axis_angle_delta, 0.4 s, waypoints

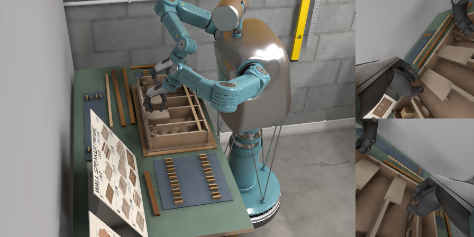R 429 -29 107, 0 0 -100, 95 -30 0, 22, tips 15 29 124, 21 65 125, 4 65 125. L 486 155 108, 0 0 -100, -96 29 0, 23, tips 15 -28 125, 21 -65 125, 4 -66 125. Base. Camera 680 1633 1197, -15 -78 -61, -98 19 1

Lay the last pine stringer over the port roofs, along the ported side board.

right position: 11.1 -11.1 -0.4; rotation: 0.06 0.46 0.89 7.8; gripper: 2.2; thumb: 0.0 0.0 0.0; index: 0.0 -0.1 0.0; middle: 0.0 0.0 0.0
left position: 11.9 -8.3 -0.6; rotation: 0.07 0.46 0.89 10.7; thumb: 0.0 0.0 0.0; index: 0.0 0.0 0.0; middle: 0.0 0.0 0.0
base: 0.0 0.0 0.0
